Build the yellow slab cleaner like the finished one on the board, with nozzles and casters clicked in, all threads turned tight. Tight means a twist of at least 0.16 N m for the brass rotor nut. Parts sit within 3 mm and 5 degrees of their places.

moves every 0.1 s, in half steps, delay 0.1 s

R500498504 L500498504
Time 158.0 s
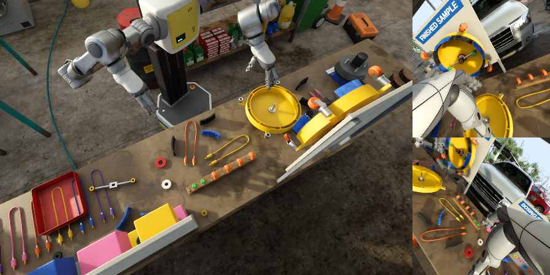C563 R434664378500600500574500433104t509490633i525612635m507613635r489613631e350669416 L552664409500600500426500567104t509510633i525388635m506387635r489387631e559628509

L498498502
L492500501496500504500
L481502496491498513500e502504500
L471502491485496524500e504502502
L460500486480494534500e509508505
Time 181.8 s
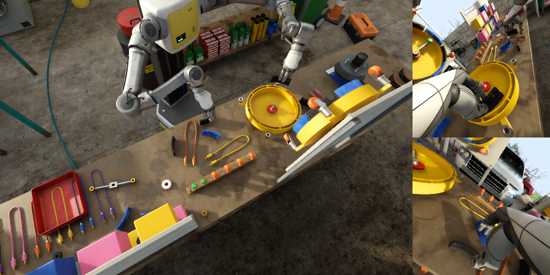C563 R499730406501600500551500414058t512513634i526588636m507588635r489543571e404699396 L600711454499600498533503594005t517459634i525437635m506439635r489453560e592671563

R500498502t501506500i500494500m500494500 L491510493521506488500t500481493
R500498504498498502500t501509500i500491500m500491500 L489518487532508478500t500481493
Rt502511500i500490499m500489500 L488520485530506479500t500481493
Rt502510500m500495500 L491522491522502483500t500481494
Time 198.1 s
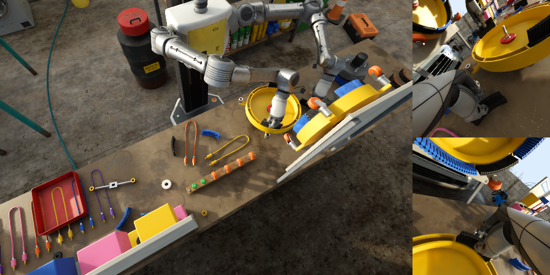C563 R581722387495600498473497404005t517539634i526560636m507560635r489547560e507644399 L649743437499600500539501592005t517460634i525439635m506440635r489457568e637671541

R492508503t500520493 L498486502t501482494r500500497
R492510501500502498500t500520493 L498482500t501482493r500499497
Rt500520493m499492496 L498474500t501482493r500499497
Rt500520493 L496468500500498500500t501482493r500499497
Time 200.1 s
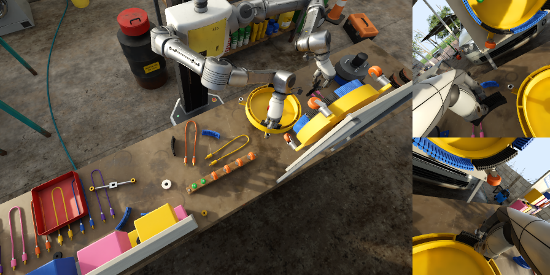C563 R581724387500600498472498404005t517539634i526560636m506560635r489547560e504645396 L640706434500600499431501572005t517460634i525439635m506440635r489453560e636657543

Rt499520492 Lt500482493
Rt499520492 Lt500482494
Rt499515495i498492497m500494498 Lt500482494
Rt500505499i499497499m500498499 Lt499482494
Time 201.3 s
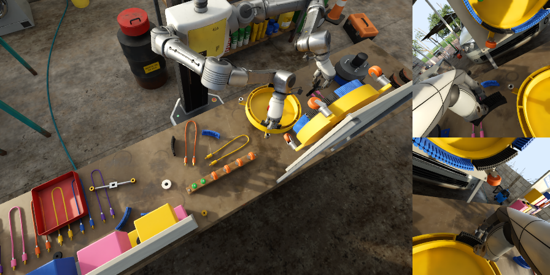C563 R581724387500600498472498404017t516533634i526567636m506566636r489546562e504645396 L640706434500600500430500572005t517460634i525439635m506440635r489453560e636657542

R494460499t500497500r500498507e499476506 L494496499500498500500t499482493
R474464485498498500500i500501499 L489488491498492500500t499482493
R450474469494494503500r500500503 L479482478498484498500t499482493
R424486450494492503500m501500500 L465490456500476498500t498482493
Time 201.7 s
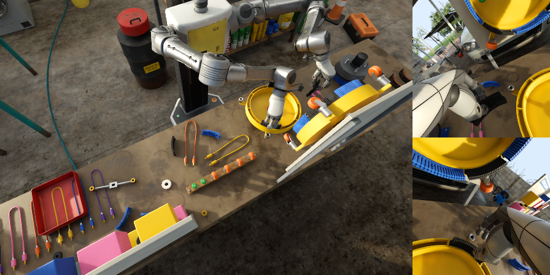C563 R577717384499600497473497404028t515528634i526573635m506573636r489543570e502640396 L639705433500600499428501569005t517460634i525439635m506440635r489453560e637658541

R409494438494490501500 L453502437500470498500t498482493
R402502430492488501500e412482451 L448508427500468498500t498482493
R402504434492488503500e415484459 L446510428500468498500t498482493
R402502436492490503500e411490461 L453512441500470496500t498482493
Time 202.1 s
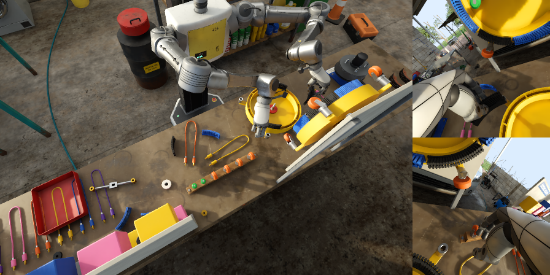C563 R558716371499600491481491402028t515528634i526572635m507573636r489544571e484635385 L630705419501600499414501552005t517460634i525439635m506440635r489453560e639666521

R400502437492490501500e406496464 L463516456500476496500t498482493
R400502437490488501500e402498469 L477520472500482498500t498482493
R400504437490488501500e403502475 L487520487500488500500t498482493
R402506436492488501500e399506479 L494512497500494498500t498482493
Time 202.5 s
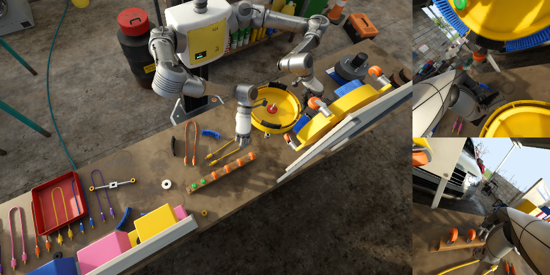C563 R540717359499599485488485402028t515528634i526572635m507573636r489544571e463633378 L624709411503600499407503538005t517460634i525439635m506440635r489453560e636671502

R402504436492490501500e398508485 Lt498482493
R400504435492490501500e396508491 Lt498483493
R400506435492488501500 Lt498483493m500509496
R400506437492488501500 Lt497482493
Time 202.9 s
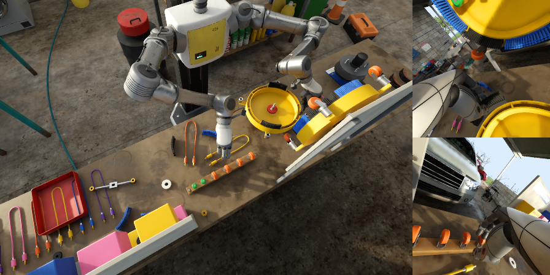C563 R519718344500598479497479402028t515528634i526572635m507573636r489544571e440633375 L623711411503600499406503535005t517460634i525439635m506440635r489453560e636673501

R402504436490490499500e398516509 Lt497482493
R400506435490490499500e401516515 Lt497482494
R402506434492488499500e404518521 Lt497482494
R402506436492488499500e408520524 Lt497482494
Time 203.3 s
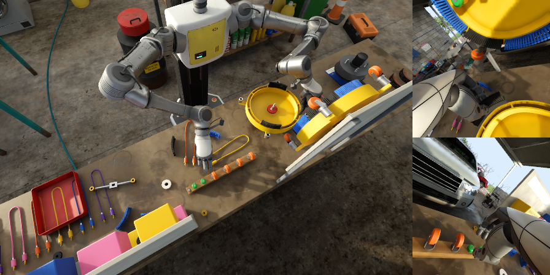C563 R496720328502596472506472404028t515528634i526572635m507573636r489544571e417636377 L623711410503600499406503535005t517461634i525439635m507440635r489453560e636673501

R402506436492490497500e413522528 Lt497482493
R402508436492490497500e423524529 L500498502t497482493
R402508436492488499500e431522530 Lt497482493
R402508436490488499500e435520531 Lt497482494
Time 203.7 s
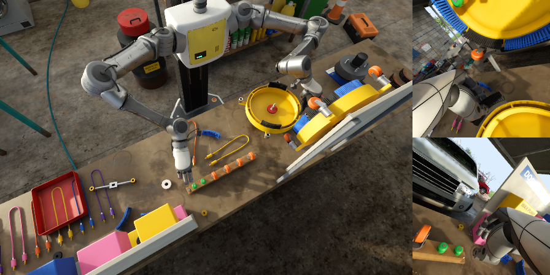C563 R475722314505594467514467407028t515528634i526572635m507573636r489544571e397640384 L623711410503600499406503535005t517461634i525439635m507440635r489453560e636673501

R402510436490488497500e445524528 Lt497482494
R402512436492490497500e452524525 Lt497482494
R404512436492490497500e460530521 Lt497482493
R411512439491490495500e469536513 Lt497482493
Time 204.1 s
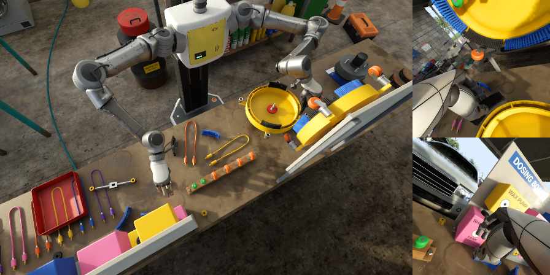C563 R454725300509592462522461410028t515528634i526572635m507573636r489544571e384645391 L623711410503600499406503535005t517461634i525439635m507440635r489453560e636673501

R419514444491490495500e475544509 Lt497482493
R432516453494492497500e482546504 Lt497482493
R448516464496494498500 Lt497482493
R467514473496494498500 Lt497482493
